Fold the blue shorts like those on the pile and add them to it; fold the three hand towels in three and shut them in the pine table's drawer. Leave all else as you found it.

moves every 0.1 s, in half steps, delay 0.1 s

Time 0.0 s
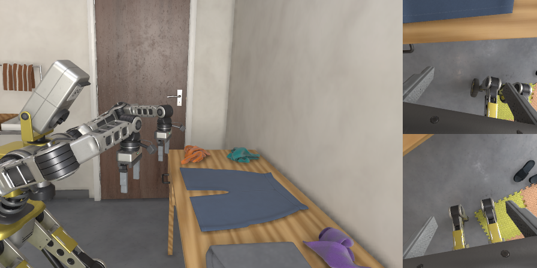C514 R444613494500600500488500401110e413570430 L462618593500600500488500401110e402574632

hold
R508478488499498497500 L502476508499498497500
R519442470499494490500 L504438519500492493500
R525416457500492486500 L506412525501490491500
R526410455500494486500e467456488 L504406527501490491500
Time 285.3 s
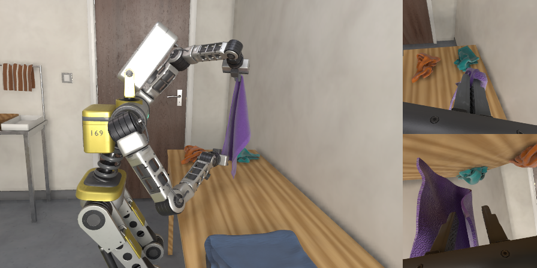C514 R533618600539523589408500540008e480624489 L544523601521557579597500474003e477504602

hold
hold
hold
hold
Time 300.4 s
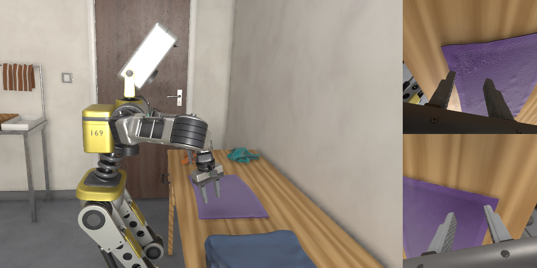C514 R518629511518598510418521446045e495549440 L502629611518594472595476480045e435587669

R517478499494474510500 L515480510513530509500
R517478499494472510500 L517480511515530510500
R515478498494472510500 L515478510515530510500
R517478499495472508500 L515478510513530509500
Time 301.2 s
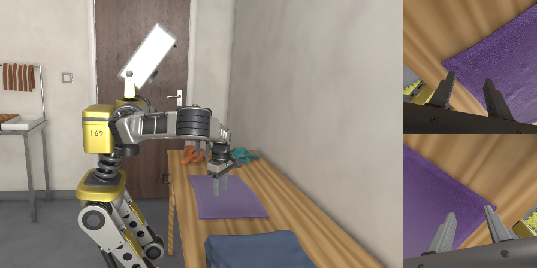C514 R525623512505600506448508415045e498544445 L509623614500599485576490436045e454591663

R520504506497466501500 L521504501507532497500e524486496
R520504506496466500500 L521504504507532497500
R520504506496468500500 L521502504507534497500
R520502506497468501500 L522502502507534497500e521492492
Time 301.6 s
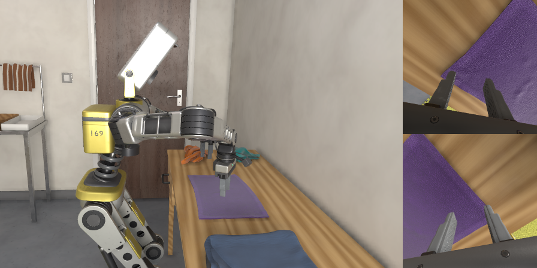C514 R530624513503600504470505405045e501545448 L514624615499600490558493419045e459589662

R520502506497468501500 L519504503507532497500e519484496
R520504506496466500500 L519504503507532497500e519484496
R520504506494466501500 L522504502506532499500
R520504506496468502500 L522502502506534499500
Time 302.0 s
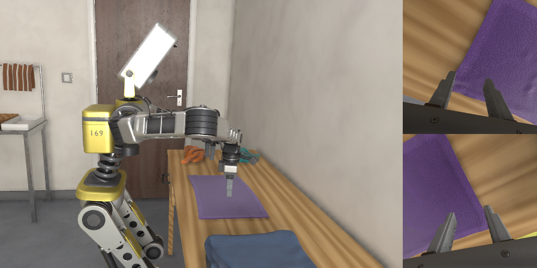C514 R534625514501600502495502400045e504546452 L518625615499600495536496407045e463586661

R520502506497468501500 L521502504507534497500
R518502505497470501500 L519502503507530497500
R512502503497480501500 L513504501504518498500
hold
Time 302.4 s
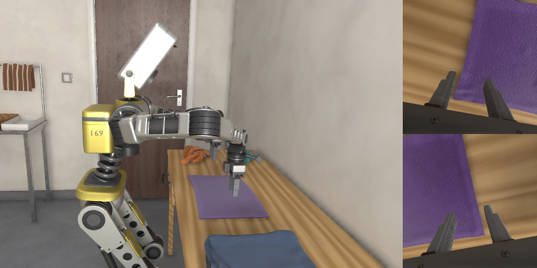C514 R538625515500600500515500401045e506547455 L523626616500600500516500401045e467586659

L500500500
L500498500500500500500
L500500500
R500504500501500498495 L500504500500500500495
R503520499504502500500 L500520500496498500500
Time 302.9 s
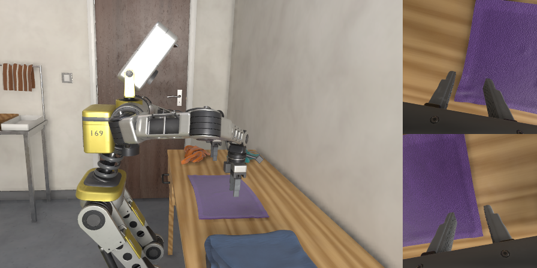C514 R538625515500600500516500401042e506547455 L523626616500600500515500401045e467586659

R506540499506502502500 L501538498494498498500
R509550501509502501500 L504548498492498497500
R508550503509502501500 L504550498491498499500
R509548501509502501500 L501550498491498499500
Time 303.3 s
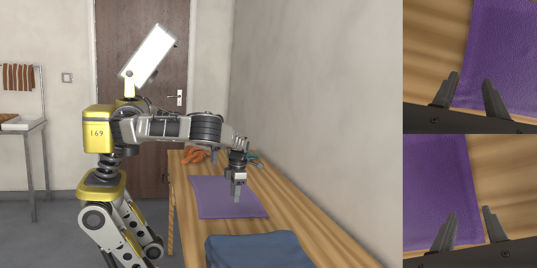C514 R539635515500600506514506401040e506553454 L523635615501600494517494402040e464590659

R509550501507500500500e506524506 L501550498492498497500
R507550500507502500500 L503548499494498498500
R506546502508502503500 L503544499494498498500
R504528500 L501528498
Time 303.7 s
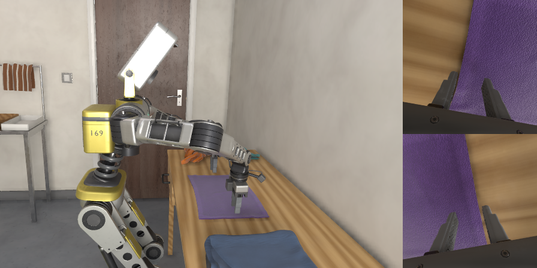C514 R541645516499599511513511401040e507559455 L524645615502599490518489402040e461593659

R502508501 L500510500
hold
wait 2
R500502500 L501502498
R500506500 L501504498
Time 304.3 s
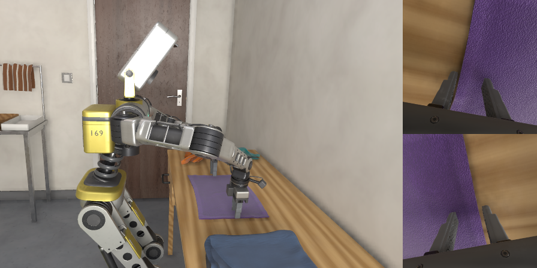C514 R541647516498599512513512402040e507560455 L524647615503599488518488402040e460594659

R500508500 L500508500
R500508500 L500508500
R499508502 L500506500
R499508502 L501506498
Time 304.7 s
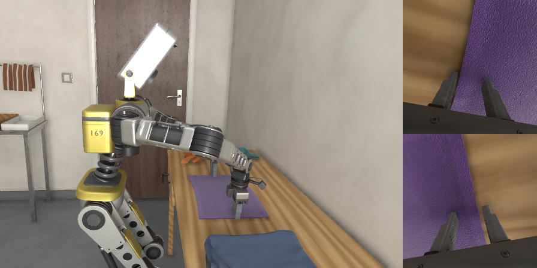C514 R541648516498599512513512402040e508560455 L524648615503599488518488402040e460594658

R502506501 L501506498
R502506501 L498506499
R499506502 L498508499
R499508502 L500508500
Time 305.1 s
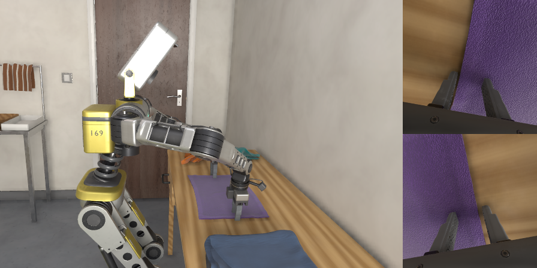C514 R541650516499599512513512402040e508561456 L524650615503599489518488402040e460595658

L501510498499500502500
hold
R499506502
L500508500
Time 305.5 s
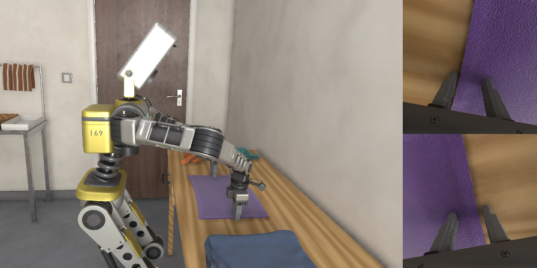C514 R541650516499599512513512402040e508561456 L524650615502599489518489402040e461595658

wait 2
R499506502503500499487 L500508500498500499490
L500506500498500499490
L500506496497500501496
hold
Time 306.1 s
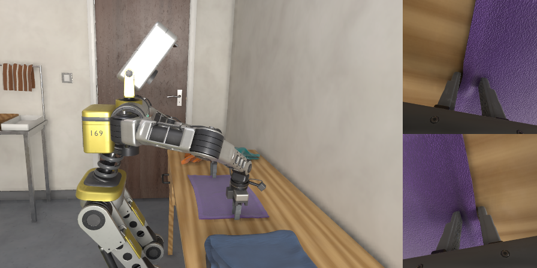C514 R541650516499599512513512402027e508561456 L524650615503599489519489402029e460595658

hold
hold
R499506502
hold
hold
hold
hold
hold
hold
hold
L500508496
hold
L500506496
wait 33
R499508502500500500490 L500508496497500501490
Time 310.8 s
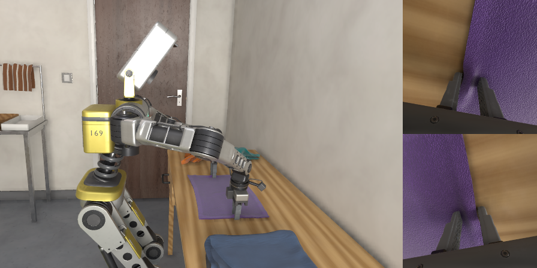C514 R541650516499599512513512402027e508561456 L524650615502599489519489402027e461595658

R499506502500500500490 L500506496497500501490
R499506502502500501494 L501506498498500499497
hold
hold
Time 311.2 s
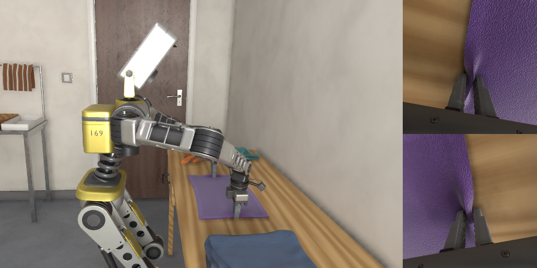C514 R541650516499599513513513402013e508561456 L524650615503599488519488403014e460595658

hold
hold
R498508499 L500508500
hold
hold
hold
R499506497
hold
hold
hold
R498508499
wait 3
R499506497
hold
L500506500
R498508499
L500508500
hold
R499506497
hold
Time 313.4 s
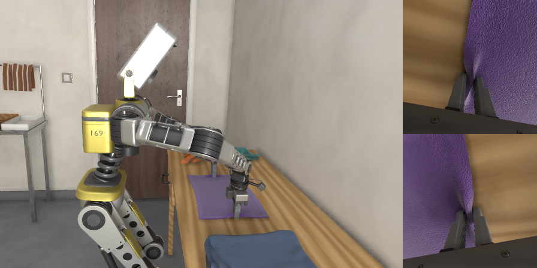C514 R541650516499599513513513402013e508561456 L524650615503599488519487403014e460595658

R498508499
hold
hold
hold
R499506497
hold
hold
R498508499
hold
L500506500
hold
R499506497 L500508500
hold
hold
hold
R500508500
hold
hold
R499506497
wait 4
R498506499499500502494 L500508500500500500493
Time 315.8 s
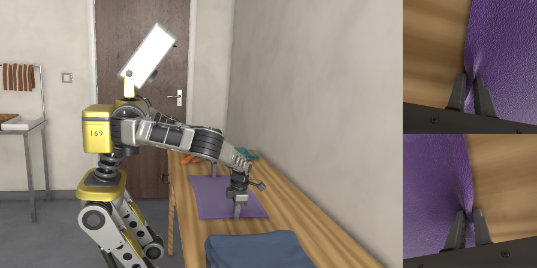C514 R541650516499599513513513402013e508561455 L524650615503599488519487403014e460595658

R498508499499500502494 L500508500500500500493
R499508497
hold
R499506497
hold
hold
hold
hold
R499508497
hold
R499506497
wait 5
R499508497
hold
R499506497
L497510501
hold
L499508502501500503500
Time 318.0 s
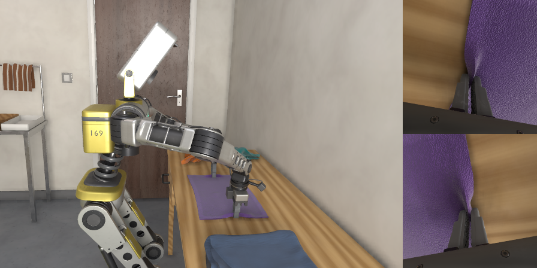C514 R541650516499599513513513402006e508562456 L524650614503599487518487403006e460595658

hold
hold
R499508497
hold
R499506497
hold
hold
hold
hold
hold
hold
hold
R499508497
hold
R499506497
hold
hold
hold
hold
hold
hold
R499508497
hold
R499506497
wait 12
R498494506496498500500 L497508501500500500500
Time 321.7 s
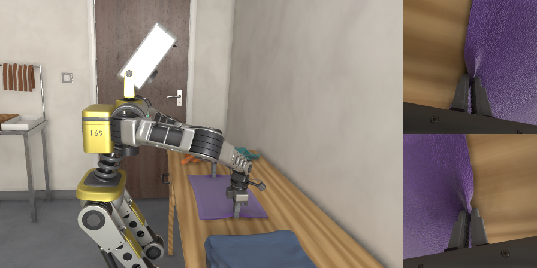C514 R541650516499599513513513402006e508562456 L524650614503599487518487403006e460595658

R498482515494498498500 L497506501496500500500
R497474519494498498500 L497504501493500500500
R497470519493498500500 L497504501493500500500
R499470521494496501500 L499502502493500500500
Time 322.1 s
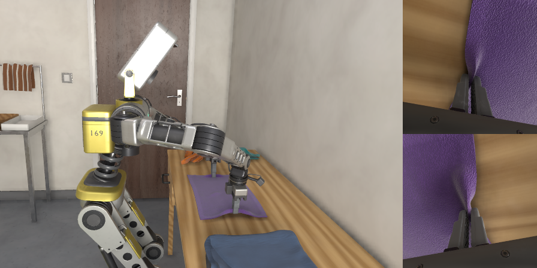C514 R540645520499600509514509401006e509559459 L524650614503598483518483403006e459595659

R498472522496496500500 L499502502493500500490
R496474526494498498500 L500502500494500498500
R494476532491500499500 L500502500494500498500
R495480535491500499500 L500502500494500498500
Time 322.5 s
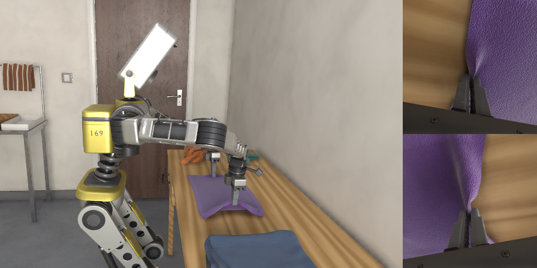C514 R539639526499600504516504401006e511555464 L524650615504597478518478404004e457595660

R496480536491500499500 L500502500493500500500
R495478535493500500500 L500502500493500500500
R495478535493500500500 L500502500494500498500
R496480533492500497500 L500502500492500497500
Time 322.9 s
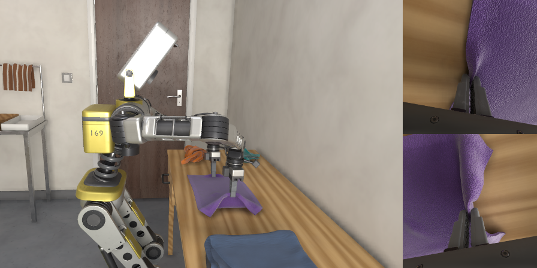C514 R538635533500600498516498401006e513553472 L524650615505596474518473405004e456595660

R495480535492500497500 L500502500491500499500
R495486537491500499500 L500502500493500500500
R495496537491500499500 L500502500494500498500
R494500536491500499500 L498502499492500497500
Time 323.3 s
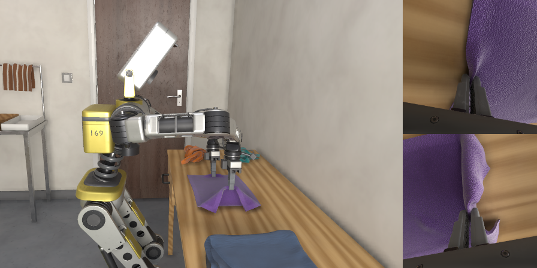C514 R537632541501600491516491402006e515551482 L524649615506595469517468407004e455595661

R495500537494500498500e503496547 L498502499491500499500
R495500537494500498500e502498549 L498502499493500500500
R495500537491500499500e499500549 L498502499493500500500
R494500536491500499500 L498502499491500499500
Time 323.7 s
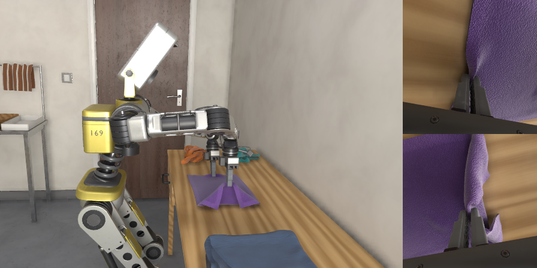C514 R536632549502599486516486402006e515551492 L524649615507593464517463409004e453595661

R495500535492500497500
R496500521 L498502499496500500500
hold
hold
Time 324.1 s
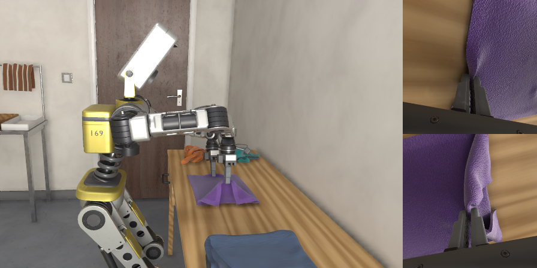C514 R535632554503598482515482403006e515551499 L524649615508592461517460410004e452595662

hold
hold
hold
hold
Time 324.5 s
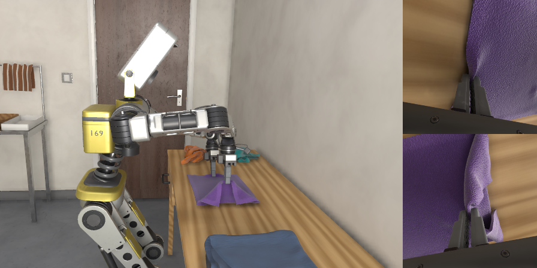C514 R535632553503598482515482403006e515551498 L524649615508592461517460410004e452595662

hold
R502500501499500502500
hold
hold
hold
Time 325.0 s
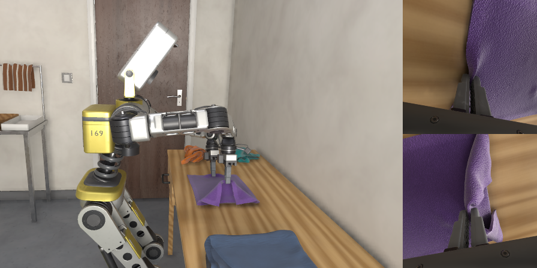C514 R535632554503598482516482403006e515551499 L524649615508592461517460410004e452595662

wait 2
R500506504503500499500 L499500509
R499514509504500500500 L497498519
R501516510504500500500 L497496527
R501516510504500500500 L496496526
R499520509506500502500 L497498524
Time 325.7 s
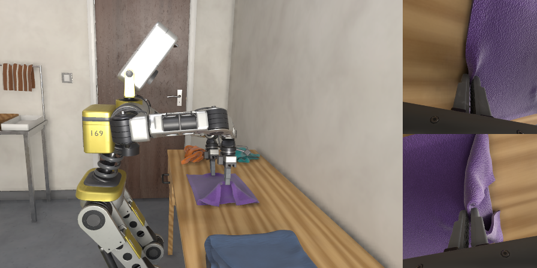C514 R535634555502599485516485402006e515554499 L523649619507592461517460410004e450593663

R498524506506500502500 L499498521497500501500
R500524504504502500500 L499498521
R498524506504500500500 L497500519
R498524506504500500500 L497500519
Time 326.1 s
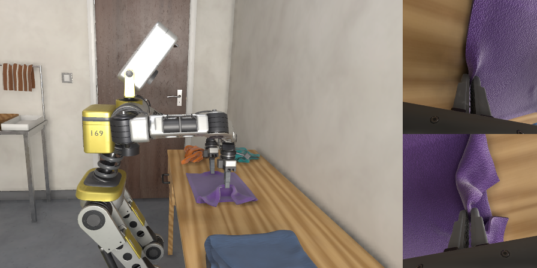C514 R535639557501599489515489402006e515557499 L522648623507591460517459410004e449592664

R500524504504500500500 L498500518
R501516503 L498500511
R501504503
hold
